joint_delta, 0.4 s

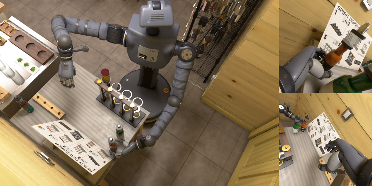R joints 127 80 -91 117 97 -85 24, 440 -340 343, 0 0 -100, 97 25 0, 58, tips 15 10 124, 21 83 125, 4 83 125, -12 83 122, -28 86 109. L joints 39 5 -24 62 79 -46 15, 668 -47 62, -12 -93 -34, -99 13 0, 58, tips 15 -11 124, 21 -83 125, 4 -83 125, -12 -84 121, -28 -86 109. Torso joints 619. Base. Camera 920 121 1463, -41 -8 -91, -27 96 4

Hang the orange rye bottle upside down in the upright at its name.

R500500500500500500500499t500499500i500500500m500500500r500500500 L500500500500500500500485t500492500i500509500m500509500r500509500l500511500 B500500500
